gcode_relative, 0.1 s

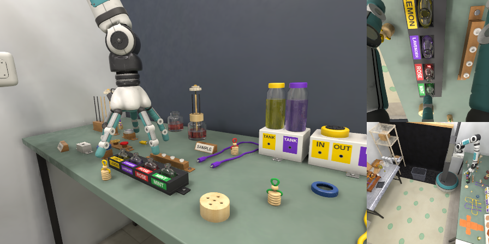R 354 -288 84, 0 0 -100, 55 -84 0, 158, tips 0 -90 147, 105 -34 136, 52 72 147, -53 72 147, -109 -35 133. Base. Camera 50 -743 249, 72 66 -21, 66 -75 -5

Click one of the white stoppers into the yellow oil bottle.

G91 G1 X0.0 Y0.0 Z0.0 A0.0 B0.0 C0.0 S157.7
M100 (thumb) 0.0 3.4 0.2
M100 (index) 4.9 -0.9 -4.7
M100 (ring) 1.3 -0.3 -0.3
